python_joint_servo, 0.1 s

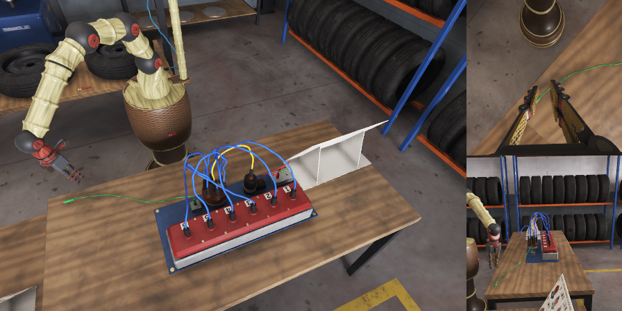R joints 51 24 44 58 -1 65 0, 423 -490 118, -12 14 -98, 77 63 -1, 26. Torso joints 222. Base. Camera 1349 -217 1059, -58 32 -75, 47 88 1
arm.servo_j([0.891, 0.413, 0.763, 1.013, -0.010, 1.132, -0.001])
arm.gripper.move(0.026)
torso.move(0.222)
base.move(0.000, 0.000, 0.000)

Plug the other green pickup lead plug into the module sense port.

arm.servo_j([0.921, 0.395, 0.790, 1.023, 0.023, 1.012, 0.231])
